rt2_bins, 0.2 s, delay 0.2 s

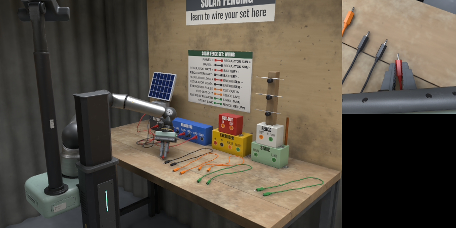R -25 -445 25, -24 43 -87, 88 48 0, 12. Base. Camera -1193 587 630, 71 -66 -24, -68 -73 -1

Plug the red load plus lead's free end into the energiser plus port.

0 118 105 144 128 128 203 255 128 128 128
